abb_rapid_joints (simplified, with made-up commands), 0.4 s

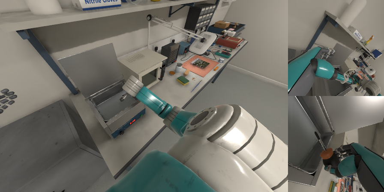R joints 18 27 -11 106 -4 -82 18, 380 -257 232, 5 -37 -93, 97 -20 13, 28, tips 10 10 82, 13 48 83, 3 49 83, -8 47 81, -18 44 72. L joints 36 38 -15 95 -73 50 -136, 398 96 426, -10 -99 3, -99 10 8, 63, tips 10 8 81, 14 -69 82, 3 -70 83, -8 -70 80, -19 -69 68. Torso joints 614. Camera 77 -53 602, 48 -44 -76, -68 -74 0
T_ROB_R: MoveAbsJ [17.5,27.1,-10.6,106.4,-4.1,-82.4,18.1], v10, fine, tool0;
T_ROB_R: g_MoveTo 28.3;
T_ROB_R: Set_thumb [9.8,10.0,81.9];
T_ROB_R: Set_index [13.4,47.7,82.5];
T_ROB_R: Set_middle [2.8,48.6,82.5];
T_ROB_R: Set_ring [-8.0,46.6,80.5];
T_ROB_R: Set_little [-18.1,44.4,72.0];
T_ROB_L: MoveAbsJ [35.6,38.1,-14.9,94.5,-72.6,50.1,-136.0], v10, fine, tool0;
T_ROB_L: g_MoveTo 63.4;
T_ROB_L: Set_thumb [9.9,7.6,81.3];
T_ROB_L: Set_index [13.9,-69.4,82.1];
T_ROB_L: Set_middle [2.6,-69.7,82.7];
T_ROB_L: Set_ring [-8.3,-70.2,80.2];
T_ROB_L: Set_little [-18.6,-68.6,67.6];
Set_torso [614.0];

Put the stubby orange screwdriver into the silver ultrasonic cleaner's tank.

T_ROB_R: MoveAbsJ [36.0,15.5,-20.5,76.7,-5.6,-73.0,15.3], v300, fine, tool0;
T_ROB_R: g_MoveTo 13.2;
T_ROB_R: Set_thumb [10.0,36.2,73.9];
T_ROB_R: Set_index [13.1,33.8,78.6];
T_ROB_R: Set_middle [2.4,40.8,80.4];
T_ROB_R: Set_ring [-8.4,42.6,79.5];
T_ROB_R: Set_little [-18.1,44.3,72.0];
T_ROB_L: MoveAbsJ [35.4,38.2,-14.8,94.8,-72.6,50.0,-135.9], v10, fine, tool0;
